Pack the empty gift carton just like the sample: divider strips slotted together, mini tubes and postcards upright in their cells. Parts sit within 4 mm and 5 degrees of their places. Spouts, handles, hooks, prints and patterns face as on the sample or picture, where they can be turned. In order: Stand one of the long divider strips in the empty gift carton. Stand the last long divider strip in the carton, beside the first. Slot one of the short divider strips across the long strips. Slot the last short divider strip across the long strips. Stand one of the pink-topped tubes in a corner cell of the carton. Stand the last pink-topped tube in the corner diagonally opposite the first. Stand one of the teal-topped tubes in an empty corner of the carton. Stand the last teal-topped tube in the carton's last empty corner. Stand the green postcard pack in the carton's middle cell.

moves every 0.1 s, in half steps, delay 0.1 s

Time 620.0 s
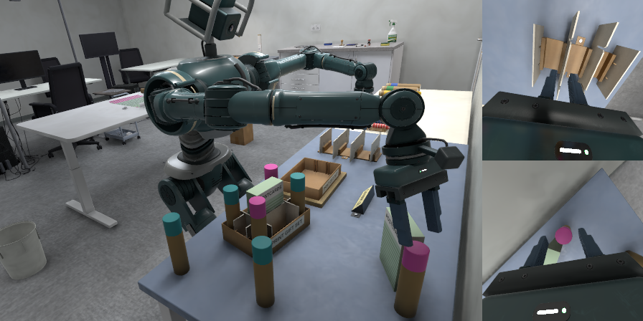C524 R567586352515594469409500458060e489536396 L609605538499600500419499558024e570540601

L502546513
L502558507500498500500
L502552501
L500536500500500500476
L500520500
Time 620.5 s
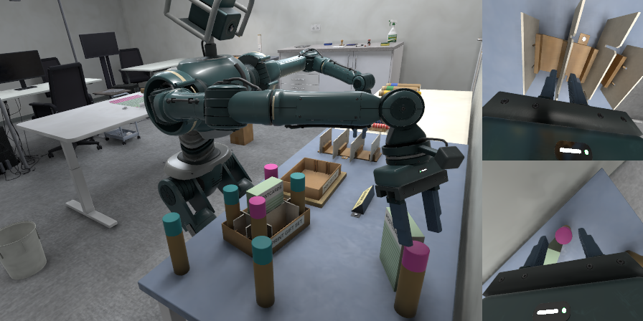C524 R567586352515594469409500459060e489536396 L610616541500600500418500557024e570543602

hold
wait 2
L500500500
hold
hold
L500486500
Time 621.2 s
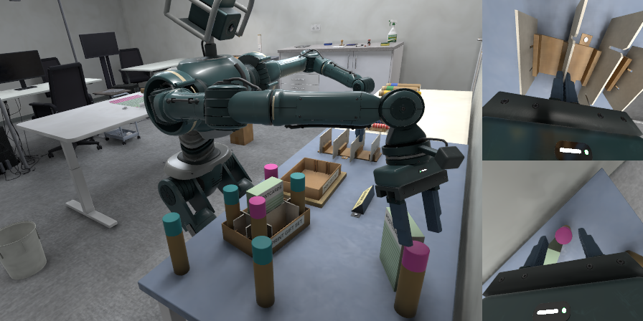C524 R567586352515594469409500459060e489536396 L610618541500600500418500557002e571543601

L500470500
L498448499
L494436495
L470442471499500502500
L445456444497500503500
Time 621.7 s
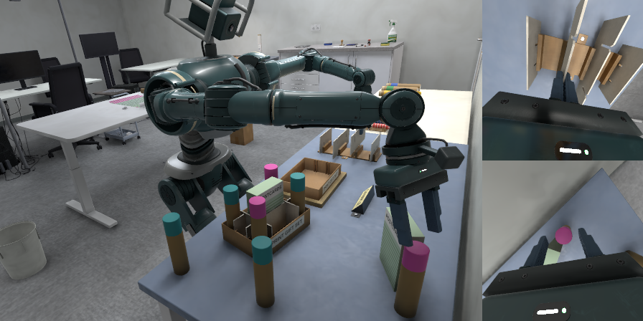C524 R567586352515594469409500458060e489536396 L609609540500600500418500557002e569542603

L430472428
L426482424499502502500e525478463
L424488423497502503500e527472454
L425490421
L424492423
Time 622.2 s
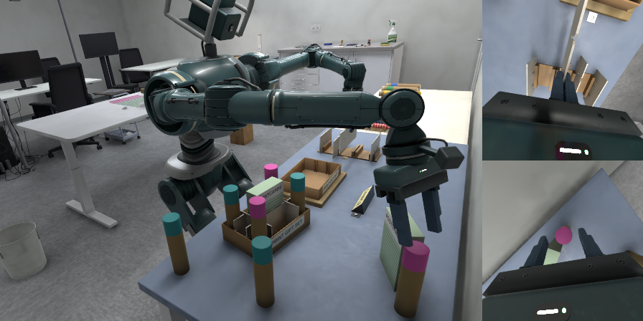C524 R567586352515594469409500459060e489536396 L593601522499600498418500558002e574537595

L424492423499500502500
L424494423497500503500e528470423
L427494423e526474419
L427494423e523476413
L427498423497500503500e517480405
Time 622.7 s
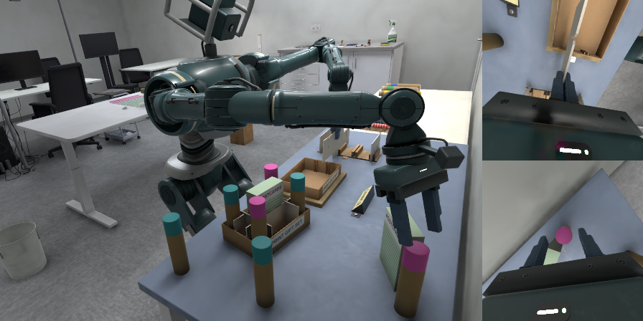C524 R567586352515594469409500459060e489536396 L573599501498600497418500558002e582530576

L431504427
L438510435
L456514453496500502500
L476516473
L491512489
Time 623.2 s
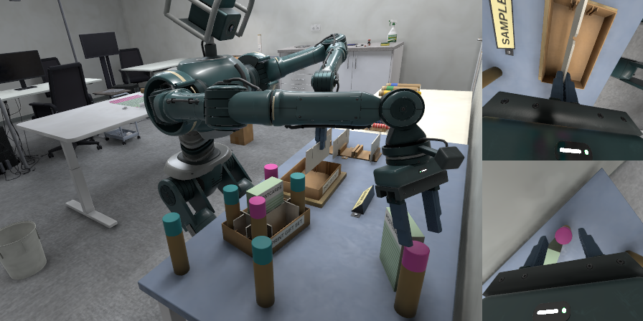C524 R567586352515594469409500459060e489536396 L556600483496600495418500558002e585527554

hold
hold
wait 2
L500502500
hold
hold
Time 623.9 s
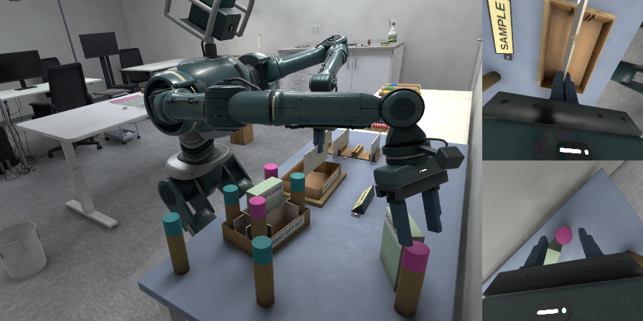C524 R567586352515594469409500458060e489536396 L555602482496600494418500558002e586528552

hold
L501502496
L501502493
L502504491
L502504491
L500508494
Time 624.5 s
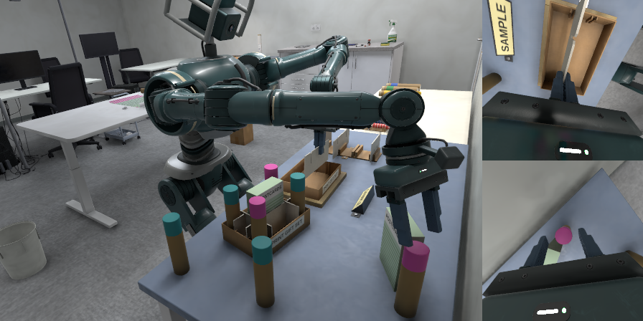C524 R567586352515594469409500459060e489536396 L556603480496600494418500558002e586529551

L500510497
L500512500
L500514500
L500512503
L502506504
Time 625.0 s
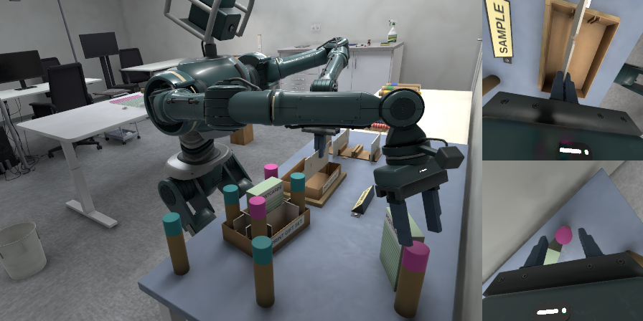C524 R567586352515594469409500458060e489536396 L556606480496600494418500558002e586530550

L503502503
L502504501501500498500
L500508500505498497500e496490480
L498512499508498494500e497492473
L498520496508500494500e500502473
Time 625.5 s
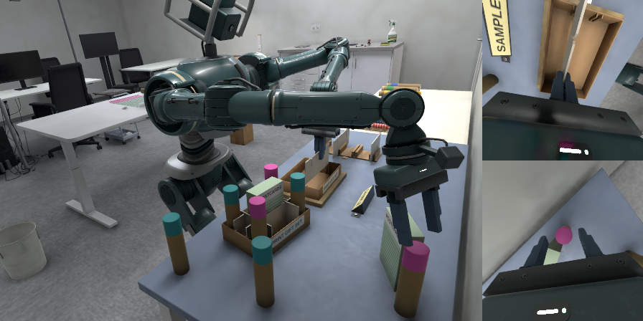C524 R567586352515594469409500459060e489536396 L556607480497600496418500557002e586530549

L498530496e498512472
L498540496
L498542499
L500536500500500500500
L500524500
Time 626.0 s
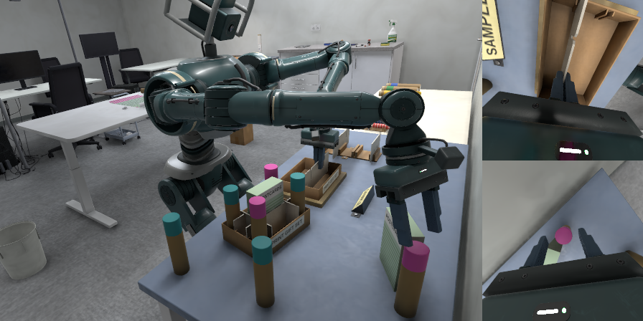C524 R567586352515594469409500458060e489536396 L555616480499600500418500558002e586533543

L500512500
L500504500
hold
hold
L500502500500500500514
hold
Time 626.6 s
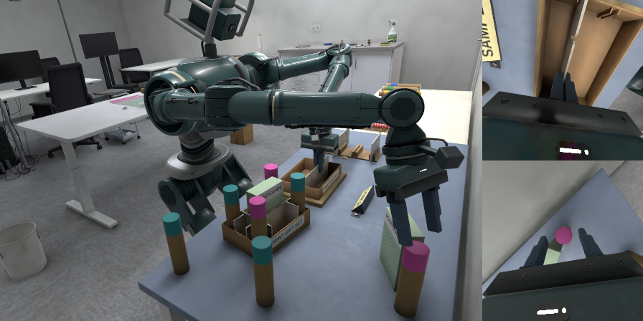C524 R567586352515594469409500458060e489536396 L555618480499600500418500558002e586535542

hold
hold
L500492500
L500478500
L500456500500500500508
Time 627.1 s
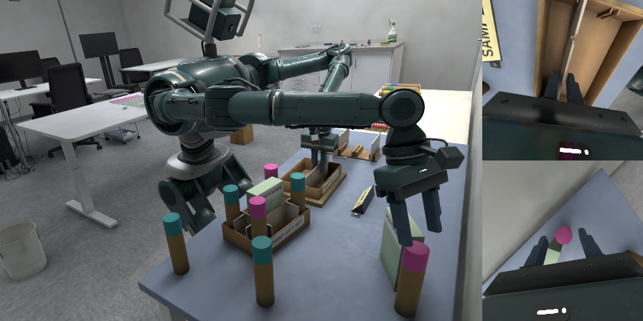C524 R567586352515594469409500458060e489536396 L555618480499600500418500558016e586535542

L502430501
L513428522e494458540
L531448556
L548474582
L554490593
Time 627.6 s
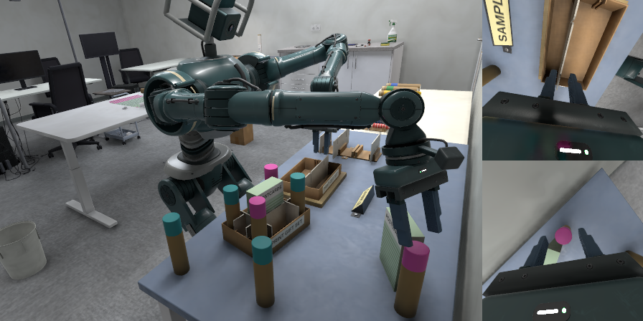C524 R567586352515594469409500459060e489536396 L560603487499600499418500558024e585527552

L553498592
L553500592
L556502591e467522607
L556502591e460524603
L556502591e454530598
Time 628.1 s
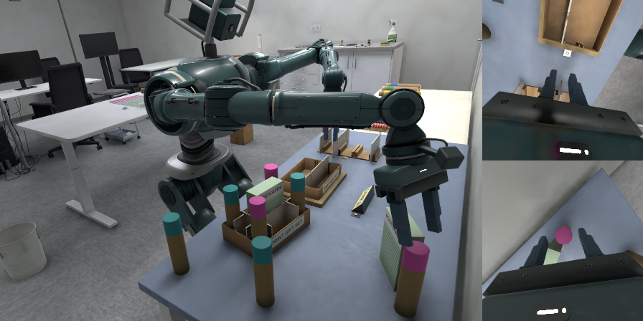C524 R567586352515594469409500458060e489536396 L574603512499600499418500558024e580532583

L556504591
L556504591
L556504591
L555504589501502498500
L554506584
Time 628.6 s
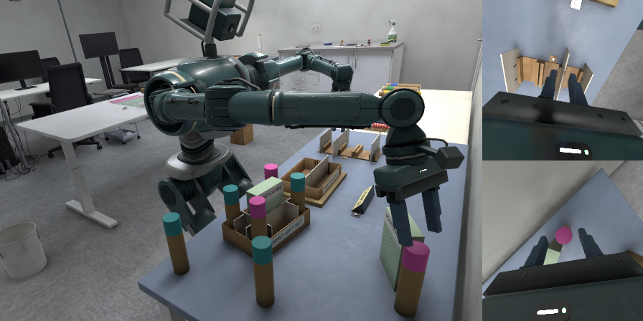C524 R567586352515594469409500458060e489536396 L588604536499600500418500558024e567542606

L543506569
L530506548
L516506524
hold
L502502501
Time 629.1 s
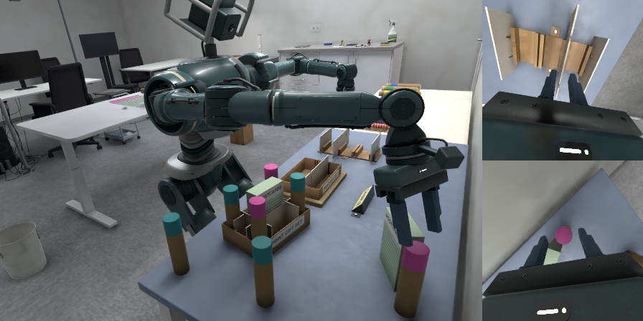C524 R567586352515594469409500458060e489536396 L596605550500600500419499558024e558548614

hold
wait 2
L500512500500498500500
L499526502
L499544502
L500554500499498502500
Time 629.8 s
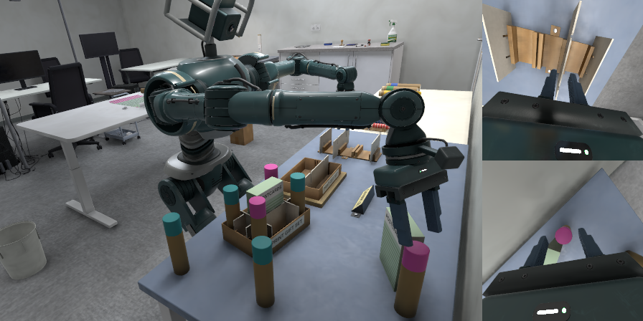C524 R567586352515594469409500458060e489536396 L596609550500600501418499558024e558548614

L501548498
L500534500500500500476
L500518500
hold
hold
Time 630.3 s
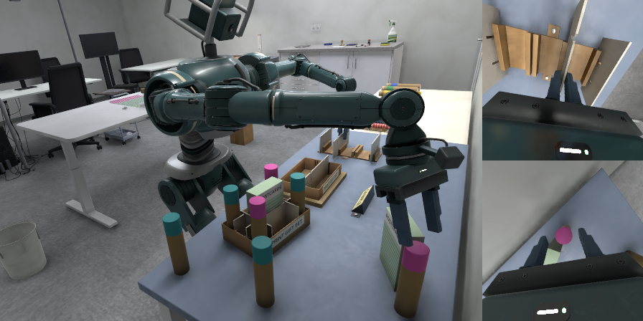C524 R567586352515594469409500458060e489536396 L596618550499600501418499557005e559548613

hold
L500486500
L500470500
L498448499
L494434495497500500500
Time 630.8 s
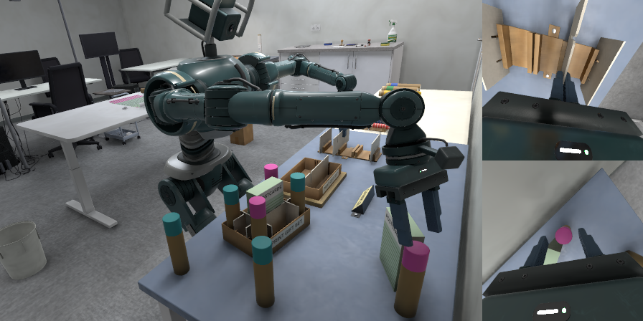C524 R567586352515594469409500458060e489536396 L596614550499600500418499557002e559548614

L472442468
L449458440499500502500
L435474419499500502500
L432482417497500503500e544466453
L432488417
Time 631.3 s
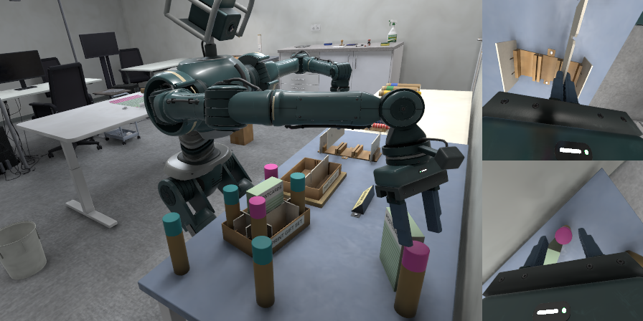C524 R567586352515594469409500459060e489536396 L586602537499600498418500557002e562545610

L432490417
L431492415497500503500
L432492417
L432492417e546458405
L434494415e541456395
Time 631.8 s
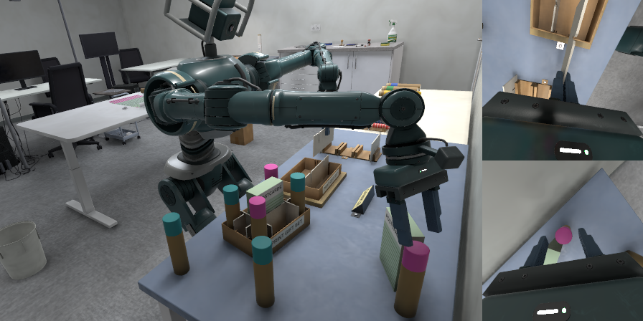C524 R567586352515594469409500459060e489536396 L568600514498600497418500557002e576536592

L434496415499500502500e535464390
L434498415497500503500e527472388
L438504419496500502500e517478390
L443510426496500502500e509486399
L460514446
